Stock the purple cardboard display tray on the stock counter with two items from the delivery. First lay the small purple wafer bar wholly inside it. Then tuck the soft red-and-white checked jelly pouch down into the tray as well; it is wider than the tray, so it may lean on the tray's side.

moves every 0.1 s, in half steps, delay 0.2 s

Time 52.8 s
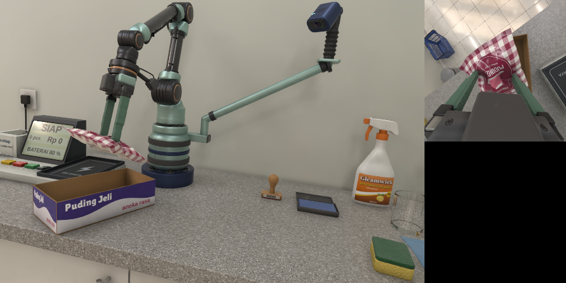C510 R445536415490595471442518579078

R480506505502514496490
R474508506502520496465
R466510508503524494500
R461512509503528494500
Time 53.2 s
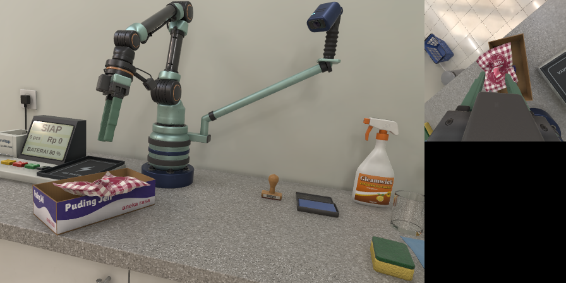C510 R441537415489596473450518585065

R461512509503526494500
R466510508502524496500
R475508508502518496500
R482504506501512497500
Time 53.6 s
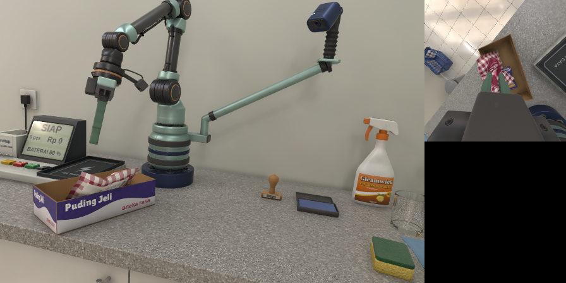C510 R435539417489597477465518592015

hold
R496500500
hold
hold
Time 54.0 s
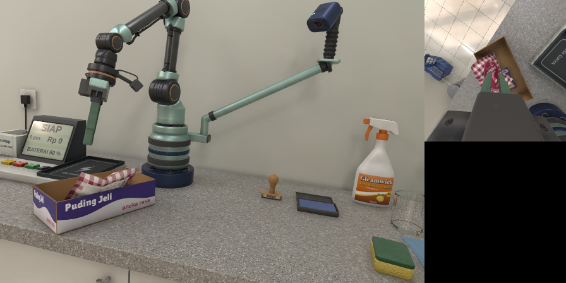C510 R432540417489597479472518594015

hold
hold
hold
hold
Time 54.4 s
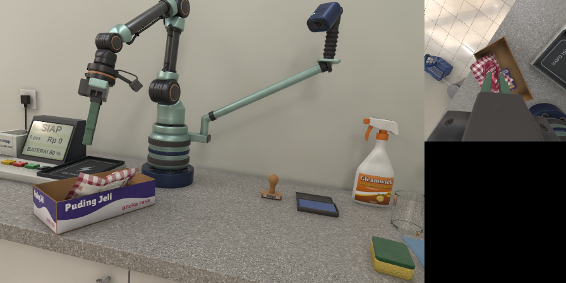C510 R432540417489597478472518594015

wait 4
R503502498502496499540
R509504495503490501540
R517504490504480502540
R524506486504472502526
